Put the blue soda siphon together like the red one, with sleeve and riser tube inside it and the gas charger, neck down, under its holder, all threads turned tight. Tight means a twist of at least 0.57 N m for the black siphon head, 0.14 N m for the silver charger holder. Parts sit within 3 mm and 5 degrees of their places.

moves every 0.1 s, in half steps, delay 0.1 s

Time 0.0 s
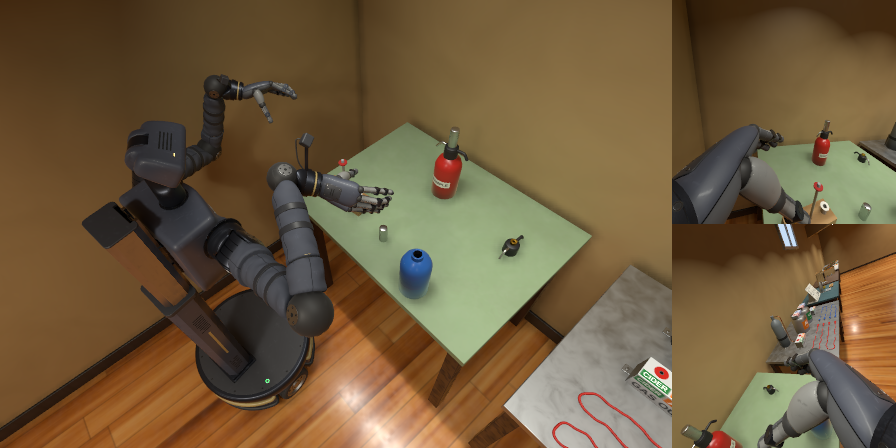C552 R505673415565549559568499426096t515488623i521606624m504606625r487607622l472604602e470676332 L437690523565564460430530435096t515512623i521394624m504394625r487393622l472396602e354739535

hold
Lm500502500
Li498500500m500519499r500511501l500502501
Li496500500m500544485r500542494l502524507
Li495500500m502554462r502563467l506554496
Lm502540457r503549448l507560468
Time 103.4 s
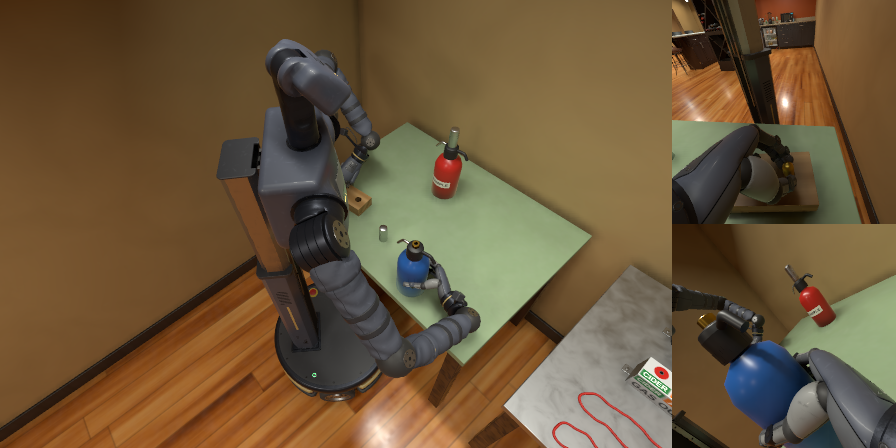C552 R536767405411517543542492590095t516494624i521610623m504599626r488598622l473597606e513724324 L474776516454586523544500590013t515468625i524439625m506440625r490460566l478461560e473675558

L500490500t500490497i499503499m500505498
L498478499i499504499r500500497l501499497
L498462499r500500497
L501446498r500500497l500500498
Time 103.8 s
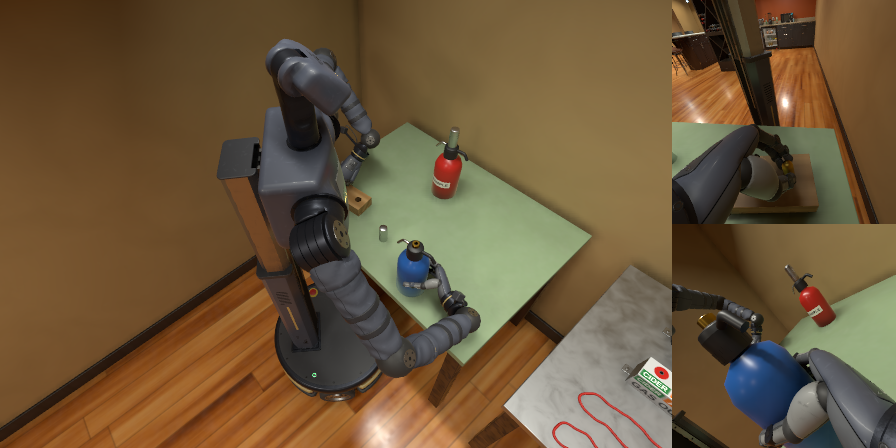C552 R536767405411517543542492590095t516494624i521610623m504599626r488598622l473597606e513724324 L474773516454586523544500590012t516466625i523438625m507440626r490460562l479460556e473673558

L507434490500498500500m499506497r500500497l500500498
L511428479500494500500i500504499r500500497l500500498
L519424465499488502500t500490497l500499498
L527420451499486502500t500489497i499505499r500499498l500499498
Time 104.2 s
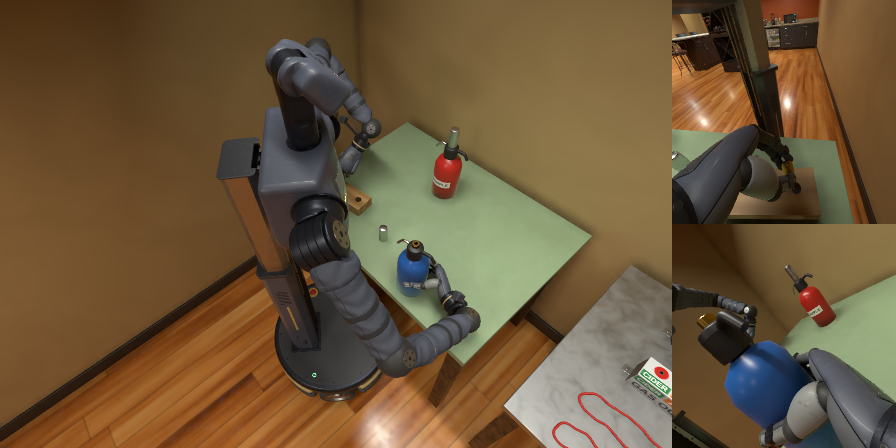C552 R536767405411517543542492590095t516494624i521610623m504599626r488598622l473597606e513724324 L476759513454586521541500591011t516466625i524438625m506441625r490460559l479460553e469665559

L533422443500484500500l500499498
L536426438500482500500t500488496
L539430432499482502500r499499499l500499499
L541434429499484502500
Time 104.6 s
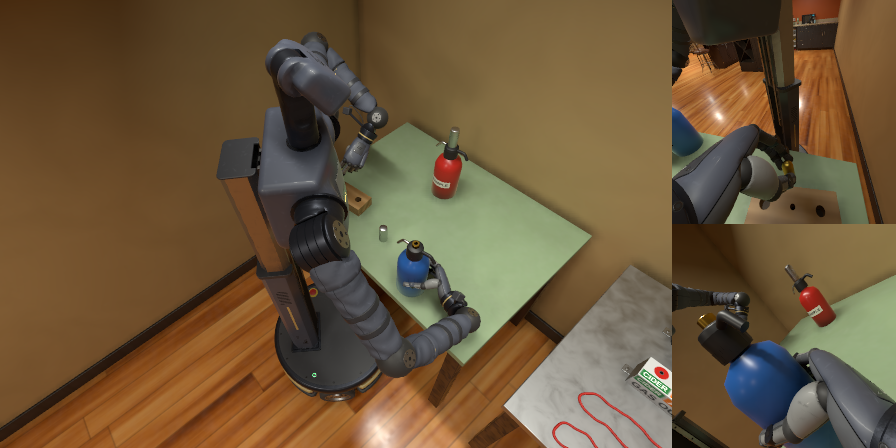C552 R536767405411517543542492590095t516494624i521610623m504599626r488598622l473597606e513724324 L483742500452586515530500595011t515465624i523438625m506441625r491459557l478459551e467660559

L542440427500484500500i499506498m500506497r499499499
L541444424500482500500
L544448419500482500500
L547452418500482500500e561544492
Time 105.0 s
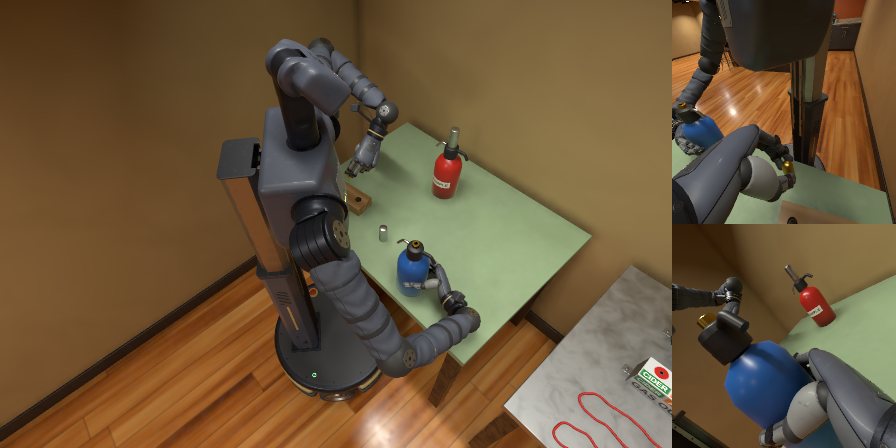C552 R536767405411517543542492590095t516494624i521610623m504599626r488598622l473597606e513724324 L492730484450586510518500598011t515465624i523439625m506441625r490458556l478458551e472665559

L548458417499482502500e570548488
L549464415497482501500e577550480
L550468413498482499500e584552471
L550470413500484500500e592544466
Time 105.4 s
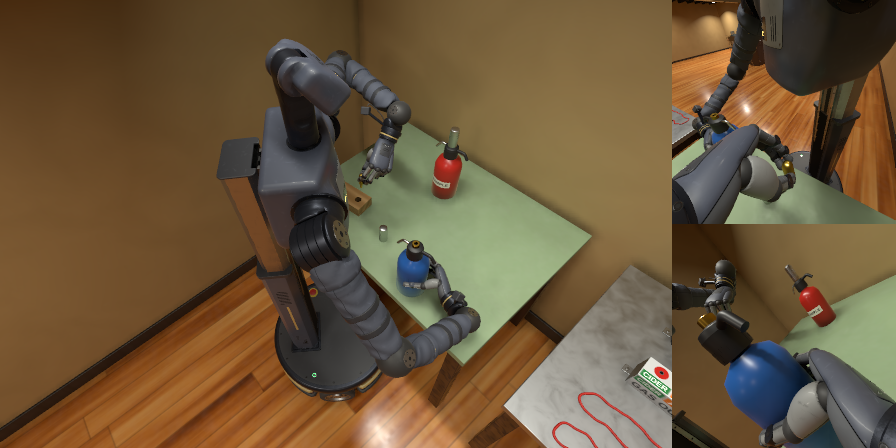C552 R536767405411517543542492590095t516494624i521610623m504599626r488598622l473597606e513724324 L502721466449586503506500600011t515465624i523439625m506441625r490458556l478458551e487676556

L549474410500482500500e592542457
L551478411500482500500e589538450
L551482411500482500500e587530445
L552486410500482500500
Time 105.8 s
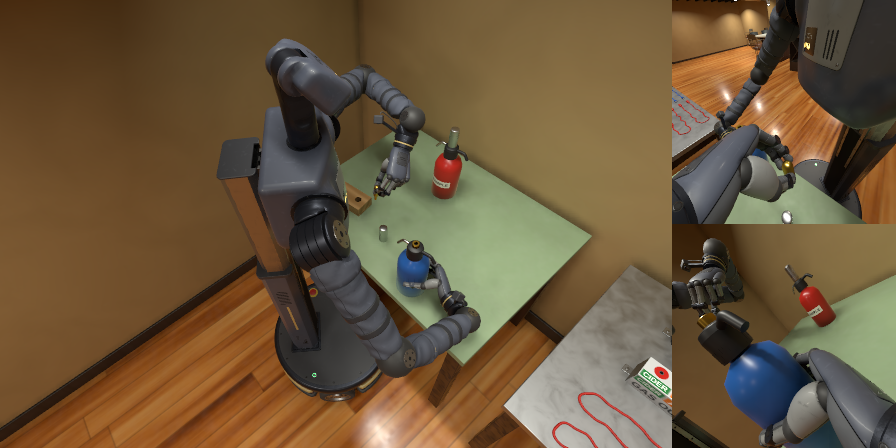C552 R536767405411517543542492590095t516494624i521610623m504599626r488598622l473597606e513724324 L513716447449586497494500600011t515465624i523439625m506441625r490458556l478458551e507685547

L550488409498482499500
L550488409498482499500
L550492409498482499500
L549494410501484498500
